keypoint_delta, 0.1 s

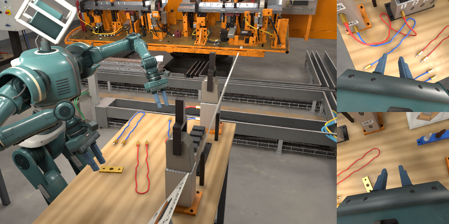R -242 586 844, 43 89 -13, -30 0 -95, 32. L -34 595 1347, 30 89 -34, -77 1 -64, 32. Base. Camera 739, -1 43 90, 100 2 0

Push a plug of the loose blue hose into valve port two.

R500500500 L454510490474500495487500475 B500500500
